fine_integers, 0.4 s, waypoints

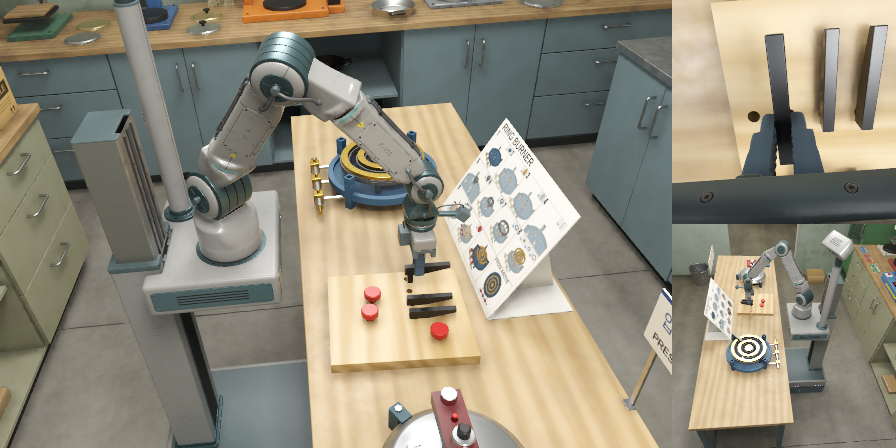R 479 -141 92, 0 0 -100, -2 -100 0, 11. Base. Camera 258 -1050 922, 4 80 -60, 100 -9 -5
47895,-14083,9208,31403,-284,68,1124,0,0,0

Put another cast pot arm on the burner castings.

49011,-6845,12972,30546,7378,-42,24,-4,0,1
